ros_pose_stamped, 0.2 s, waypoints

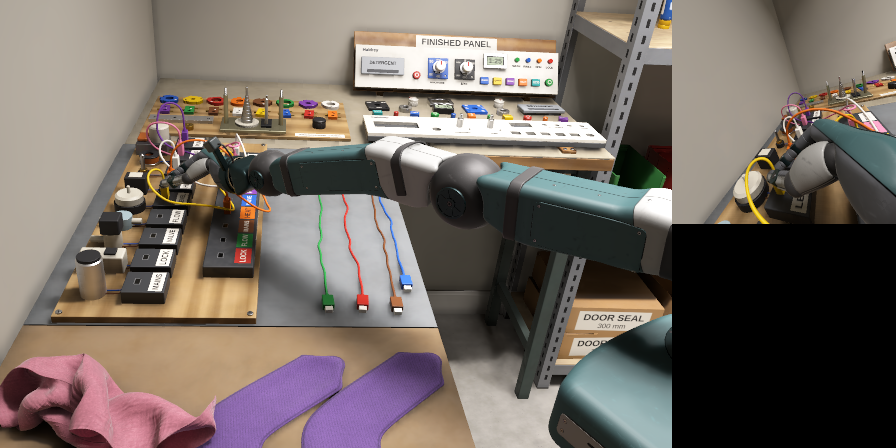R 895 343 67, 44 76 -47, 88 -48 4, 0, tips 20 38 124, 17 54 125, 6 44 65. Base. Camera -166 680 608, 72 -48 -49, -53 -85 6
pose: {position: {x: 0.8955, y: 0.3430, z: 0.0670}, orientation: {x: -0.733, y: -0.447, z: -0.451, w: 0.245}}
gripper: {position: 0.0000}
thumb: {thumb_x: 0.0197, thumb_y: 0.0378, thumb_z: 0.1239}
index: {index_x: 0.0165, index_y: 0.0537, index_z: 0.1251}
middle: {middle_x: 0.0064, middle_y: 0.0441, middle_z: 0.0646}
base: {forward: 0.0000, left: 0.0000, turn_left: 0.000}

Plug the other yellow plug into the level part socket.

pose: {position: {x: 0.8945, y: 0.3448, z: 0.0562}, orientation: {x: -0.737, y: -0.447, z: -0.443, w: 0.246}}
gripper: {position: 0.0003}
thumb: {thumb_x: 0.0157, thumb_y: 0.0415, thumb_z: 0.1230}
index: {index_x: 0.0166, index_y: 0.0502, index_z: 0.1241}
middle: {middle_x: 0.0064, middle_y: 0.0441, middle_z: 0.0656}
base: {forward: 0.0000, left: 0.0000, turn_left: 0.001}
